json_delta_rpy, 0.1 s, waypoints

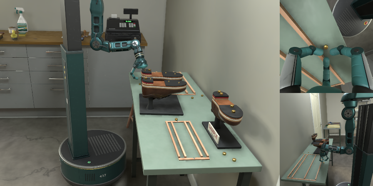R 308 -175 37, 0 0 -100, -18 98 0, 20, tips 0 -18 137, 16 9 136, -16 9 136. Base. Camera -408 -1746 657, 38 84 -39, 91 -40 3

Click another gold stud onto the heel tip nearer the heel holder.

{"arm": {"position": {"x": -0.5, "y": -2.4, "z": -25.1}, "rotation": {"roll": 0.1, "pitch": -0.3, "yaw": 0.0}, "grip": 0.13, "thumb": {"thumb_x": 0.0, "thumb_y": -0.8, "thumb_z": 0.0}, "index": {"index_x": 0.2, "index_y": -0.2, "index_z": 0.8}, "middle": {"middle_x": 0.0, "middle_y": 0.3, "middle_z": -0.1}}}
